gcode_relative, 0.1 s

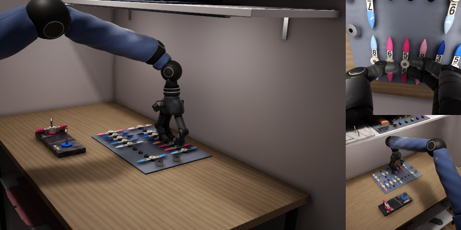R 705 -936 24, -5 -7 -100, 61 79 -9, 21, tips 0 -22 159, 15 21 160, -15 21 160. Base. Camera -592 -1293 534, 92 26 -29, 28 -96 3

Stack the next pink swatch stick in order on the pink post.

G91 G1 X-0.4 Y0.0 Z-0.4 A0.0 B0.0 C0.0 S21.0
